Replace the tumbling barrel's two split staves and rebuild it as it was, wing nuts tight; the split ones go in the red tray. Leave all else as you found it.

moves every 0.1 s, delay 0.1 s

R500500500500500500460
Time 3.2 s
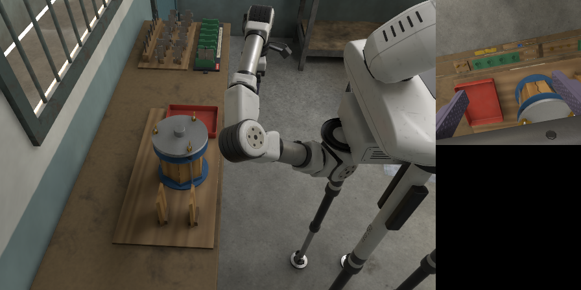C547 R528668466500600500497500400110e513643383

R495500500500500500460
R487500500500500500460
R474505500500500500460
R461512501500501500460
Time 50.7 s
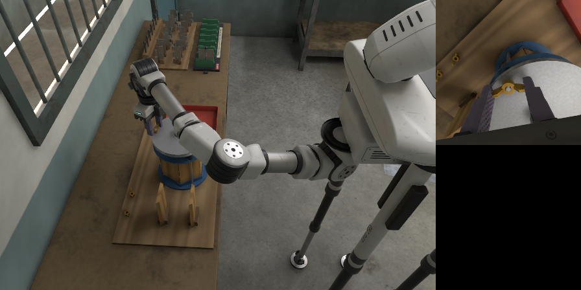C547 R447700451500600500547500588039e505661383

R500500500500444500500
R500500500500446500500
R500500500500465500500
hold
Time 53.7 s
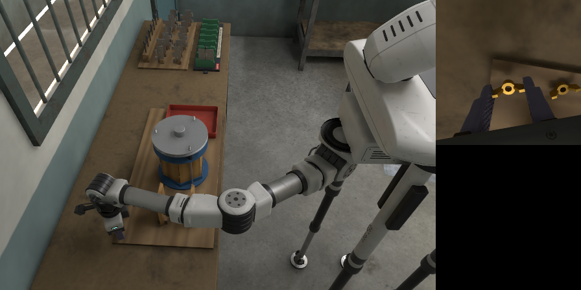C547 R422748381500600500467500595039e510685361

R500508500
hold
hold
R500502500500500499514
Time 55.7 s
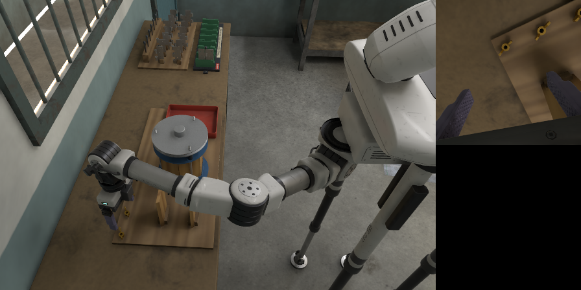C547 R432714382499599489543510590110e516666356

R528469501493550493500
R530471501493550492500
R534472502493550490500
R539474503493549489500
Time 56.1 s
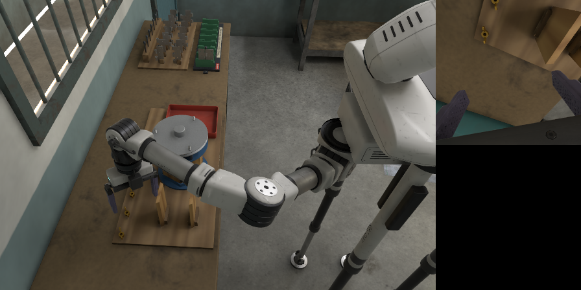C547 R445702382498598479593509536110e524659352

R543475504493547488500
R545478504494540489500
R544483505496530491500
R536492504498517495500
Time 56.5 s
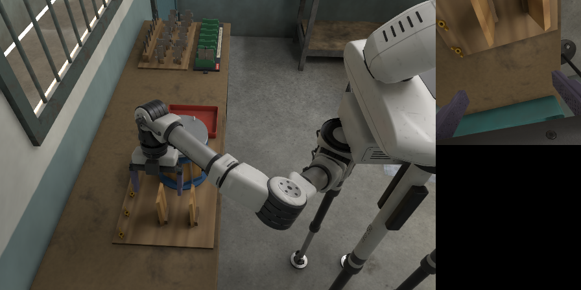C547 R463693384497596472598496479110e534652346

R526500502499507497500
R513502501500502498500
R504501501
hold
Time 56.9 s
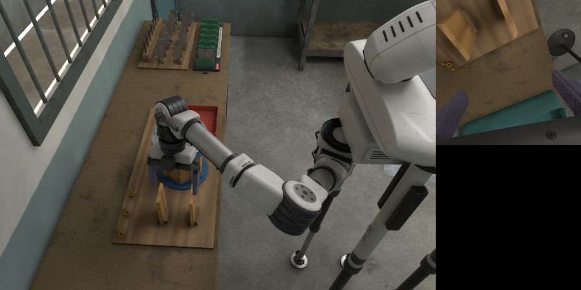C547 R470693385498596471596494472110e538651343

hold
R499496511501498501460
R499492524501495502460
R499492542504487503460
R498495555507476505500
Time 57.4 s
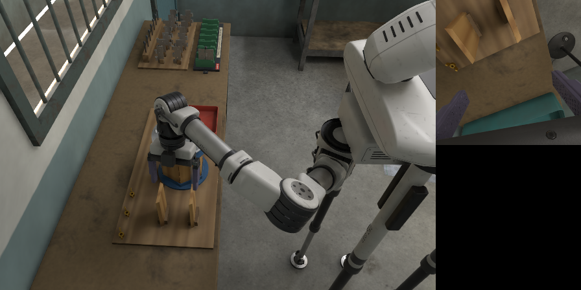C547 R470691391498596472597496477110e534649347

R497498564510465508460
R497499567511457508467
R498500569512452507500e475501527
R498503569513453505500e473508527
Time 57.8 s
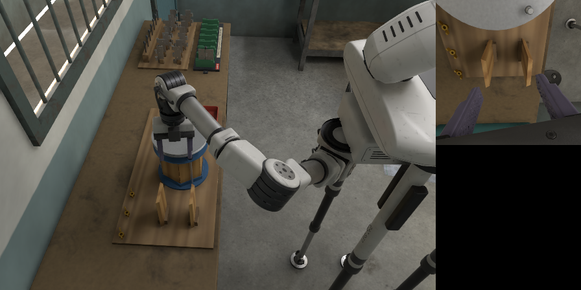C547 R469690418500599485595505530059e524647359

R497505565511460503500e476506528
R498507559508469502500e477508529
R499508546505481501500e479514523
R499510530503492500500e484514516
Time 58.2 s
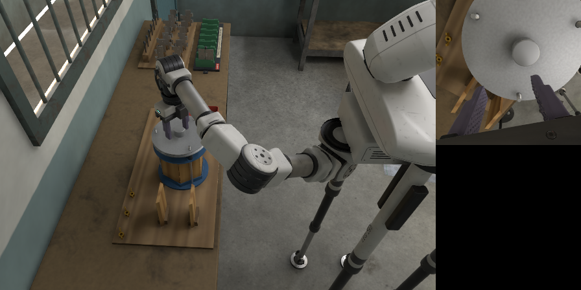C547 R468692444500600498567501574058e514651371

R498506514
hold
R500500501
hold
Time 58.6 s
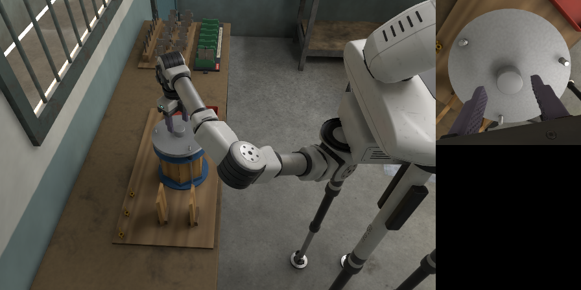C547 R468694449500600500564500577058e512653373

R500502500
R501509500
R501516499500499500500
R501519499
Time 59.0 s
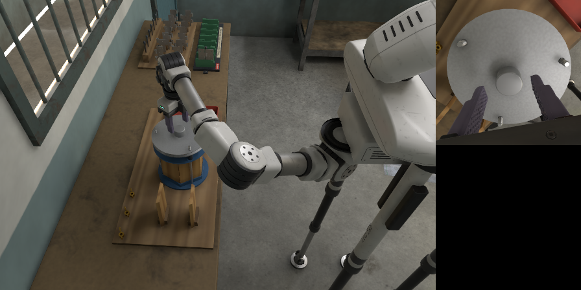C547 R468696450500600500564500577058e512654372

R501518499
R500511500
R500504500
hold
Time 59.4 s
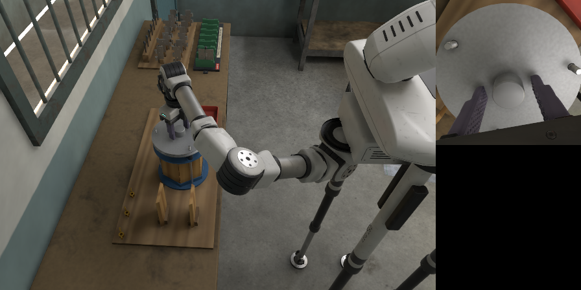C547 R468702449500600500564500577058e511656371

R500500500500500500460
R500500500500500500460
R500500500500500500460
hold
R500500500500500500460
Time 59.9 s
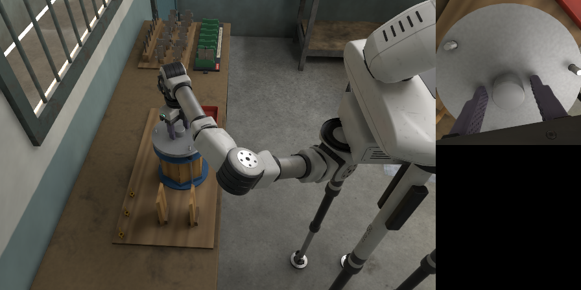C547 R468702449500600500564500577042e511656371

R500500500500500500460
R500500500500500500490
R500500500500500500490
R500500500500500500490
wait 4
R500490500
R500480500
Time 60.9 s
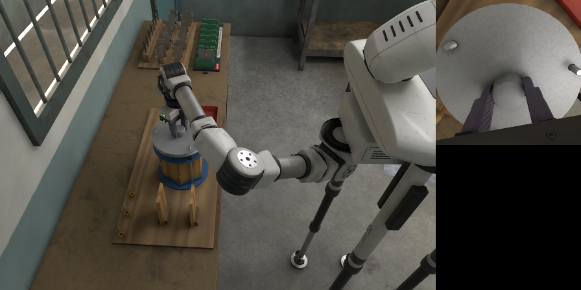C547 R468702449501600500564500577037e511656371

R501470500
R501465498
R497469489
R493475478
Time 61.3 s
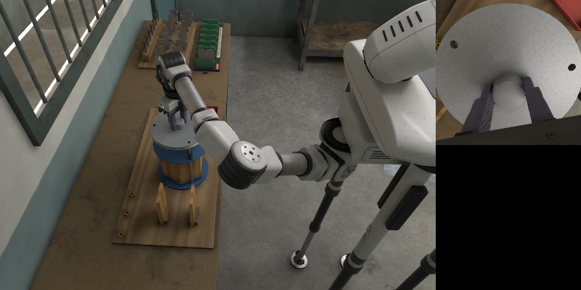C547 R468690448500600500564500577037e513651372

R487482461
R483486449
R481491441500500500500
R481495440
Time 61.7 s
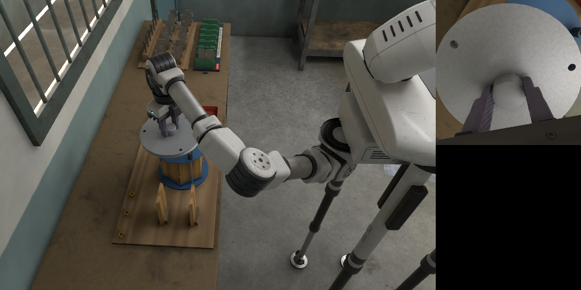C547 R461686428500600500564500577037e518651363

R481499440
R481503440
R481507440500500500500
R481510441
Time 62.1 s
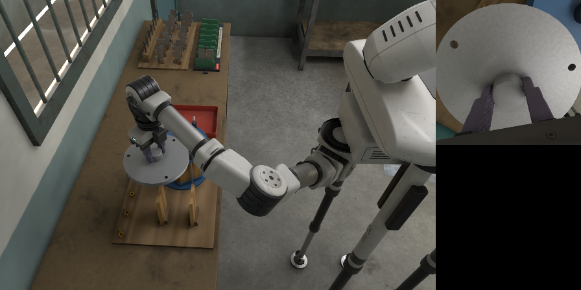C547 R452688403500600500564500577037e524655354

R482513443
R482516444
R482522445500500500500
R482526448
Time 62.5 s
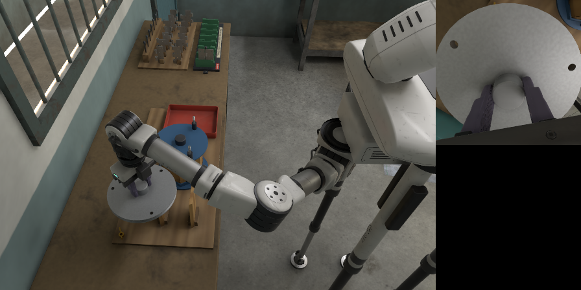C547 R444696379500600500565500576037e526661348

R484531451500501500500
R485535455
R487541459
R488546464
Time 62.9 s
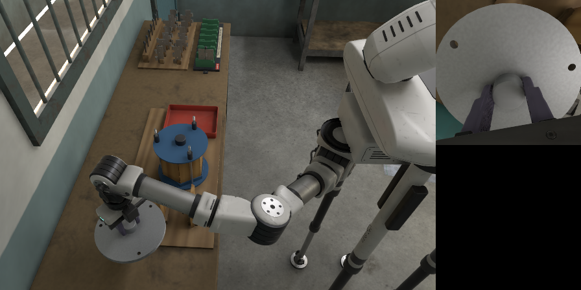C547 R438712360500600500565499576037e525670345

R490551471
R492554478
R495554485
R497550491
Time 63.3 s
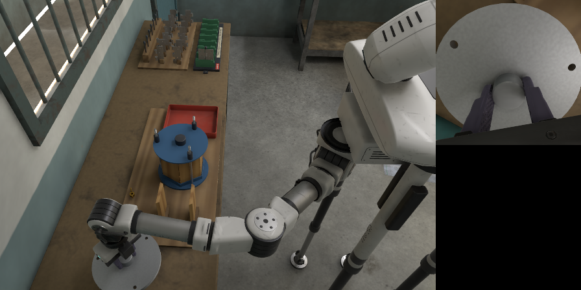C547 R434735349500600500565500576037e524682344

R498539497
R499526500
R500515501
R501509501
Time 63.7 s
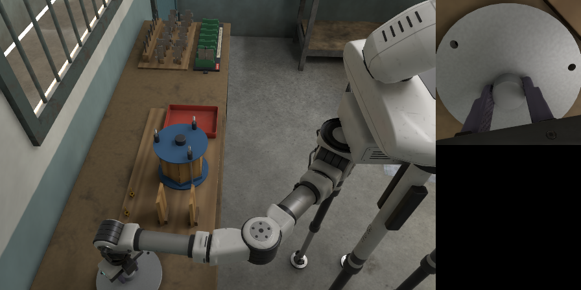C547 R434750348500600500565500576037e524689343

R500503501
hold
hold
R500501500
R500502500500500500521
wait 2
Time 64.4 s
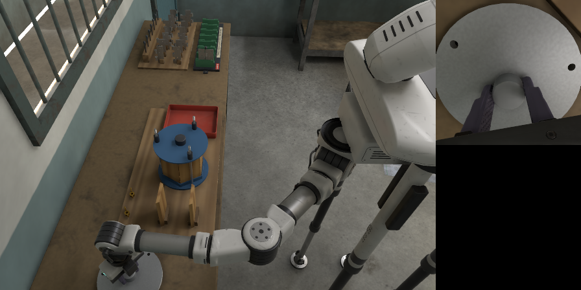C547 R434750348500600500565500576037e524689343

hold
hold
hold
hold
hold
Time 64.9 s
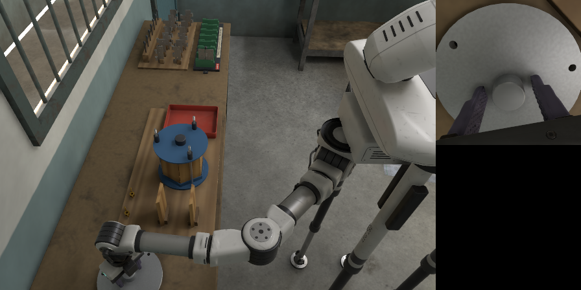C547 R434751348500600500565500576058e524689343

R501485500
R501468501500500500476
R500452503
R501447508
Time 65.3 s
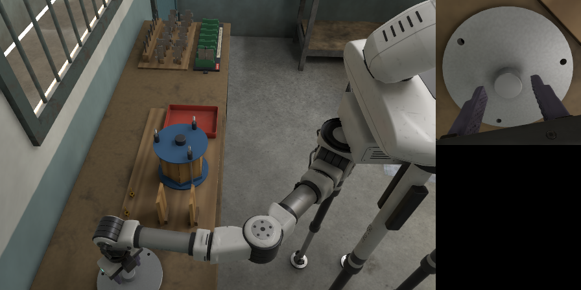C547 R434739349499600500565500576053e524684343

R502445516
R503447525500499500500
R504451533500498500500
R505455540
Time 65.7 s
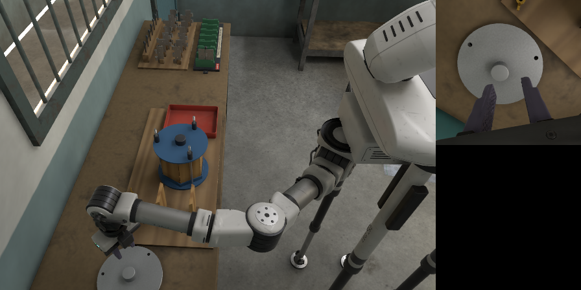C547 R435717358499600500564501577034e524672346

R506461545500498499500
R506466549500498499500e494485513
R506471553500498500500
R507475554500497500500
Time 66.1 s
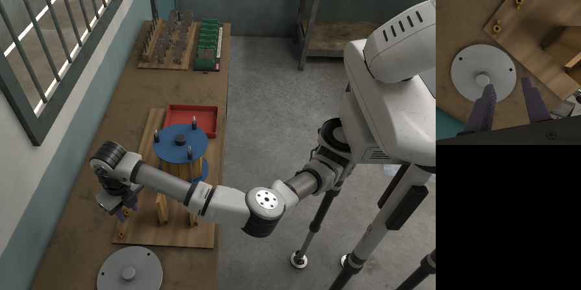C547 R438703378499600500562501578034e522665351

R508479556
R507483557500498500500
R507486559500498500500
R507488559501497500500
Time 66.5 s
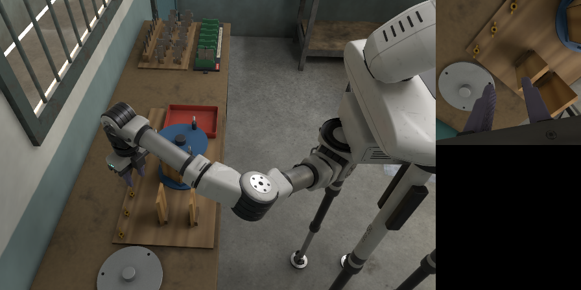C547 R441695402499600499559501581034e517660359

R508491559
R508493559500498500500
R508497560500498500500
R508500560
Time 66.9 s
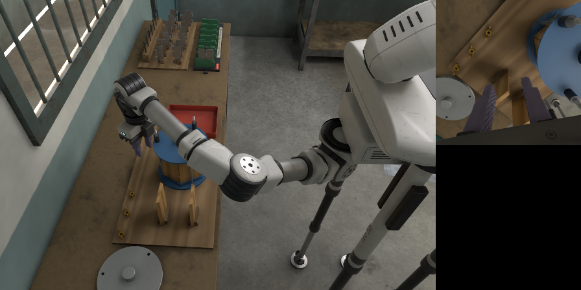C547 R444692427500600500557500583034e511657371

R507504557500499500500
R506507552500499500500
R505510539
R503512524
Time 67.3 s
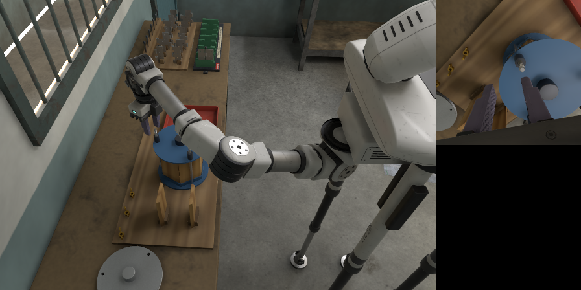C547 R447695448500600500555500583034e506657383

R501508510
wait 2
R500500500
R500502500
R500509500
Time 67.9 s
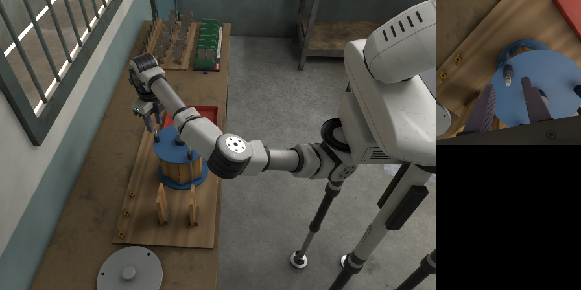C547 R447697451500600500555500583034e505658384

R500518500
R499525500
R499527500
R500525500
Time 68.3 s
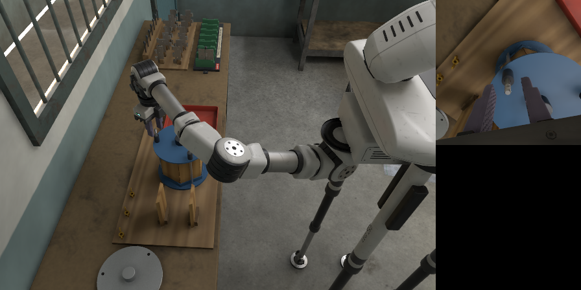C547 R447705451500600500556500583034e504662382

R500520499
R500511500
R500504500
hold
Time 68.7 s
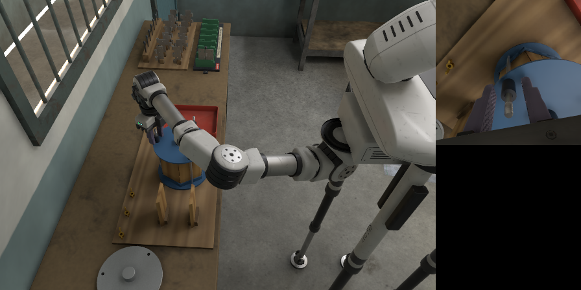C547 R447712451500600500555500583034e504665381

R500500500500500500466
hold
hold
hold
hold
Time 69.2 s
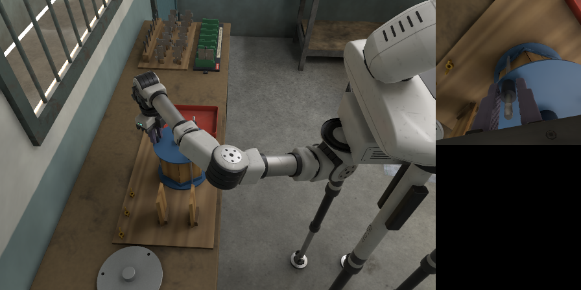C547 R447712451500600500555500583016e504665381

hold
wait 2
R500490500
R500479500
R501470500
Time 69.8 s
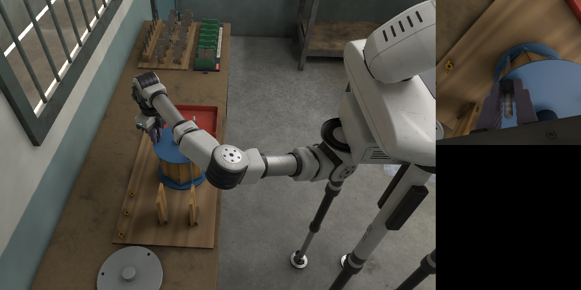C547 R447709451500600500555500583016e504663382

R501467500
R500468500
R498474499
R491485495
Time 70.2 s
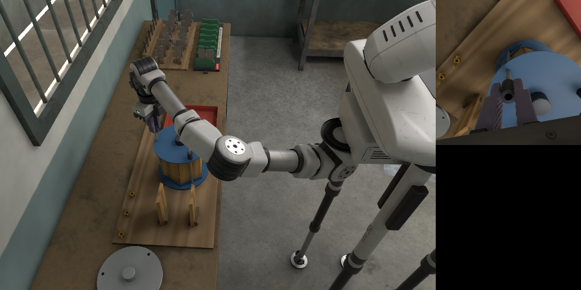C547 R447696451500600500555500583016e506657385

R482495489
R471508478
R465520467500499500500
R468531459
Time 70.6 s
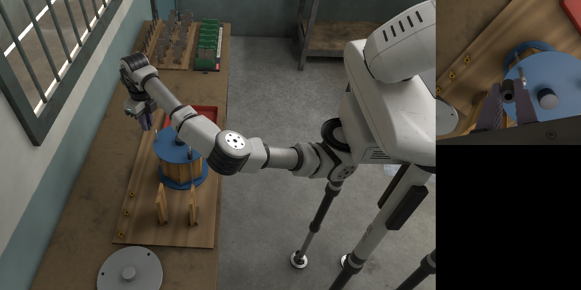C547 R438696444500600500555500583016e504659386

R477538454500499500500
R487543454500498501500
R495548456
R502552461500498500500
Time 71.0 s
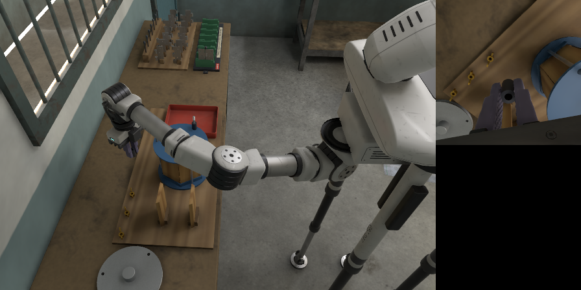C547 R430712426500600500553500584016e505668375

R507554466
R508556473500499500500
R508556480
R505548489500499500500
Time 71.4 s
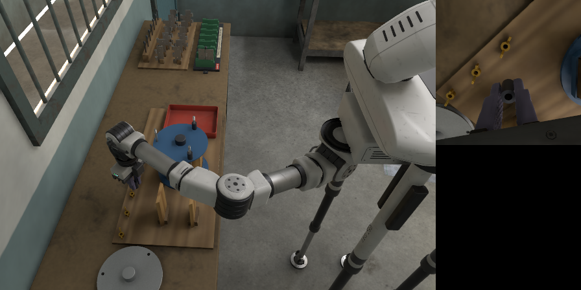C547 R433735413500600500552500585016e509679363

R503536495e500521495
R501524499
R500516500
R500508500
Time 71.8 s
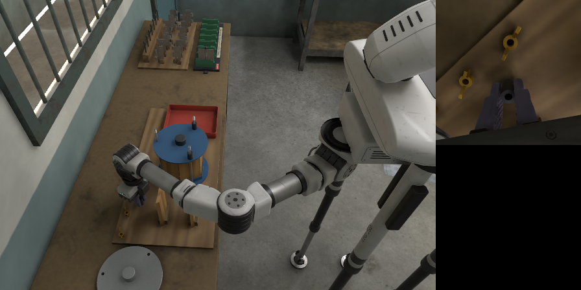C547 R434749411500600500551500586016e509686362

hold
hold
R500503500500500500518
hold
hold
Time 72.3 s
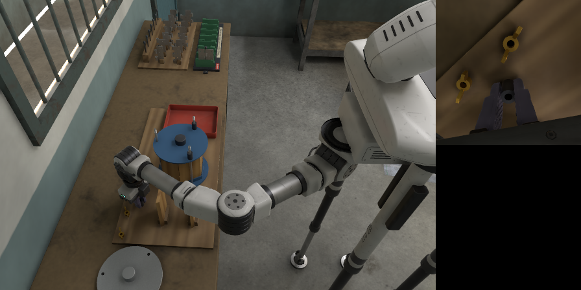C547 R434750411500600501551500586016e510686361

hold
hold
hold
R500499500
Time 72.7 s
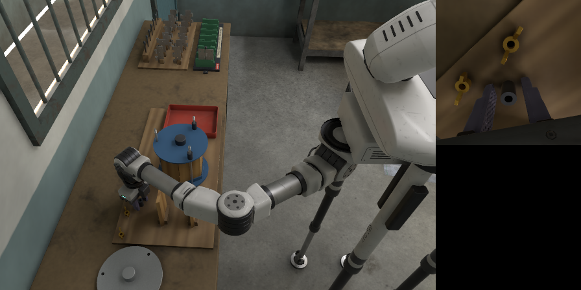C547 R434751411500600501551500586034e510686361

hold
hold
R500486500
R500471500
R502455499
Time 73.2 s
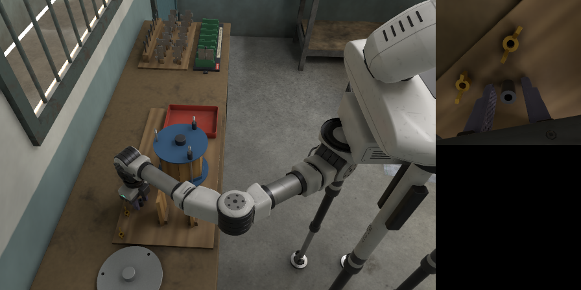C547 R433747411500600500551500586034e510683361

R506446498500499500500
R512440497500498500500
R519440496500497500500
R526443496500497499500
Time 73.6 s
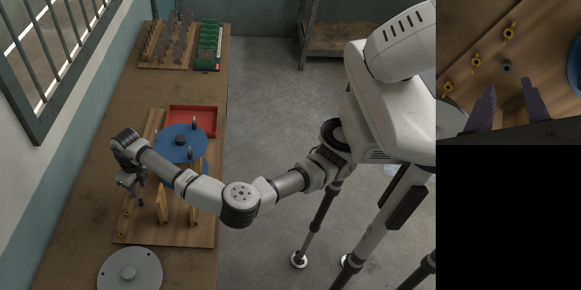C547 R437724410499600500550500587034e513671359

R533447498500497499500
R540452503500496500500
R546458508500496500500
R550467517500496499500
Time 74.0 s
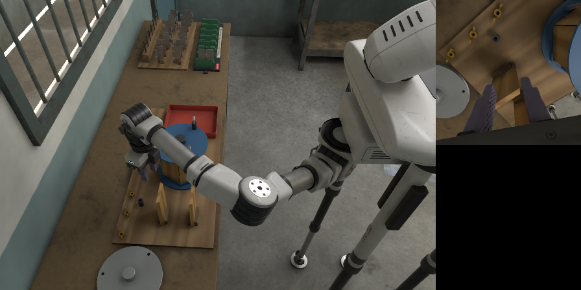C547 R452703410499600500545500589034e522659353

R550476527500496499500
R544487538500497499500
R537496542500498499500
R526504537
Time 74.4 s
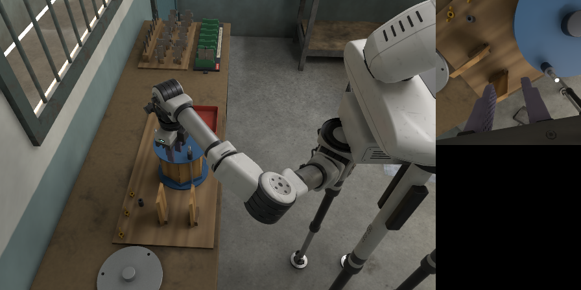C547 R471694422499600500541501591034e526652353

R515508526
R506507514
R502503505501500500500
hold
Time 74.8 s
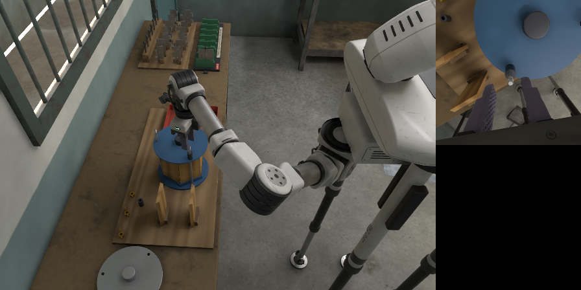C547 R477697431500600500540500591034e524652355

R500500500
R499502500
R500509500
R500518500
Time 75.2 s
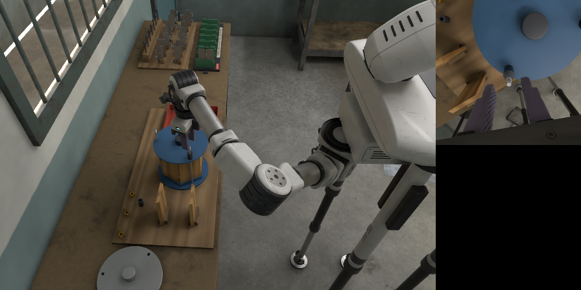C547 R477697431500600500540500591034e524653355

R500526500
R500529500
R501526500e496515496
R501520500
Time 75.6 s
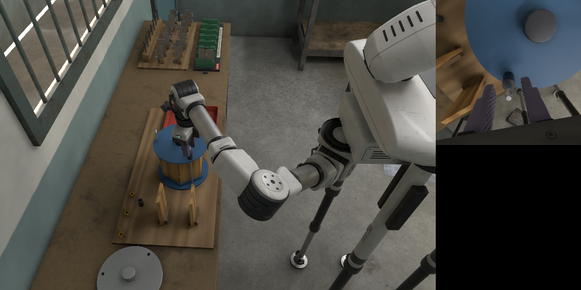C547 R477708431500600500540500591034e523658353

R500512500
hold
hold
R500500500500500500466
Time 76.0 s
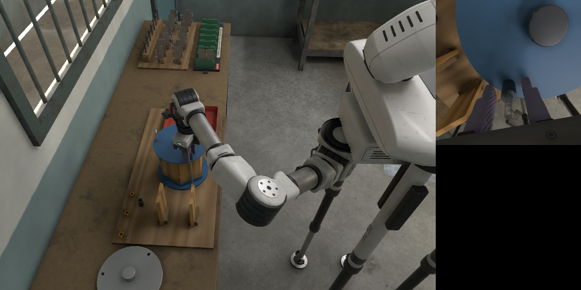C547 R477712431500600500540500591034e522660353

hold
hold
hold
hold
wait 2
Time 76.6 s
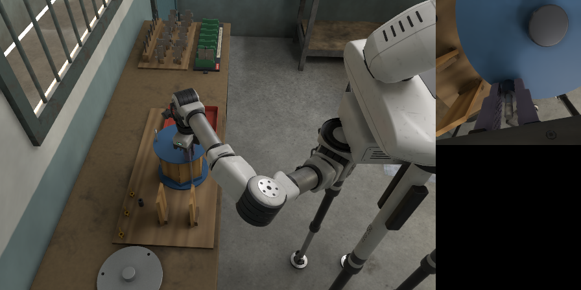C547 R477712431500600500540500591016e522660353

hold
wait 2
R500490500
R501479500
R501470500
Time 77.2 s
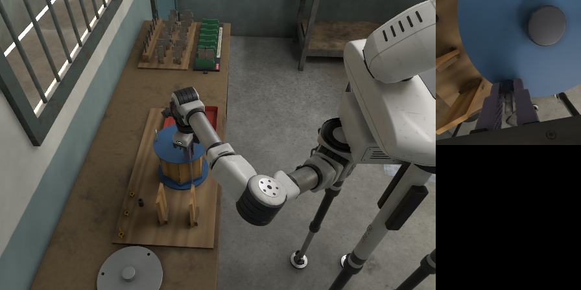C547 R477708431500600500540500591016e523658353

R500466500
R500468500
R499473499
R492482493
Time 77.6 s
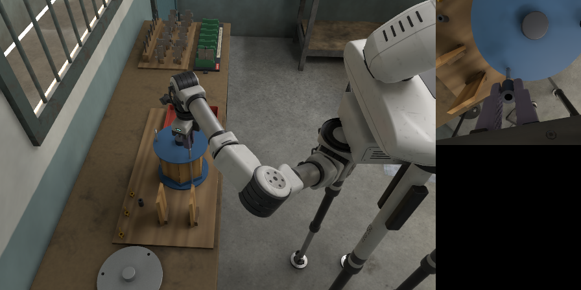C547 R477695431500600500540500591016e524652355

R483490484
R470499472
R461506464500499500500
R456514459
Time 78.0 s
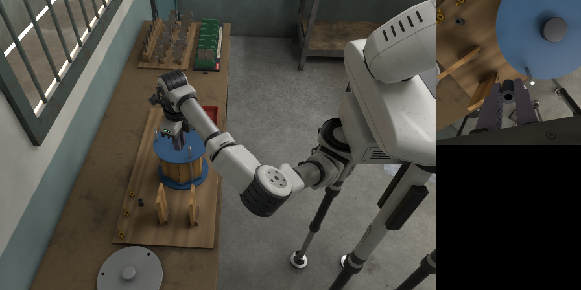C547 R466694421500600500540500592016e524654354

R455520459500499500500
R457528460500499500500
R459534463
R463541466499498501500
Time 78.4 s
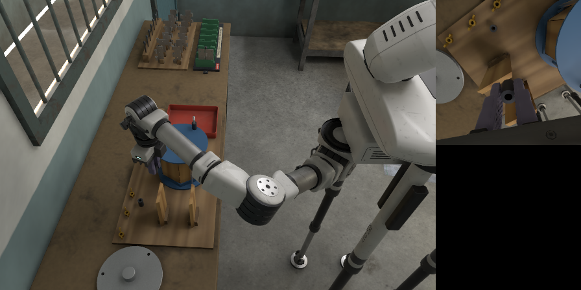C547 R448704404501600501539499592016e521662353

R466547470
R472554475
R477558480500499501500
R483560486
